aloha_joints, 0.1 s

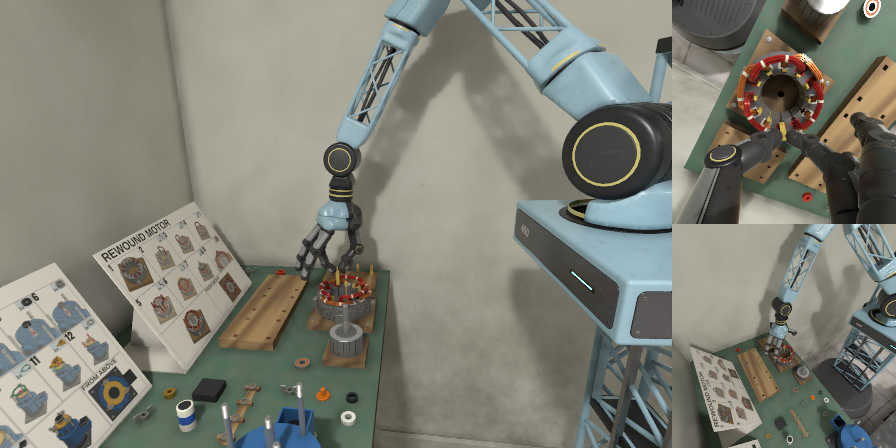R joints 55 41 25 119 -31 23 -33, 542 -305 882, 8 4 -100, 90 43 9, 2, tips 0 -14 175, 30 95 176, 0 12 177, -30 94 176. Torso joints 564. Base. Camera 438 639 1292, 10 -95 -30, -99 -10 -4
[0.963, 0.722, 0.435, 2.084, -0.546, 0.393, -0.576, 0.01, 0.000, -0.014, 0.175, 0.030, 0.095, 0.176, 0.000, 0.012, 0.177, -0.030, 0.094, 0.176, 0.564, 0.000, 0.000, 0.000]

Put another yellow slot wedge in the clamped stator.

[0.956, 0.731, 0.425, 2.083, -0.550, 0.384, -0.572, 0.00, 0.000, -0.001, 0.169, 0.030, 0.095, 0.176, 0.000, -0.007, 0.168, -0.030, 0.094, 0.176, 0.564, 0.000, 0.000, 0.000]
